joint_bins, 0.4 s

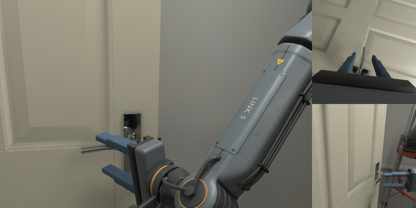R joints -47 51 85 -90 85 38, 724 316 1023, 77 -64 -7, 13 5 99, 64. Torso joints 600. Camera 521 936 1330, 15 -94 -29, -99 -17 2

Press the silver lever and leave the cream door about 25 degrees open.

112 127 129 140 139 128 127 128
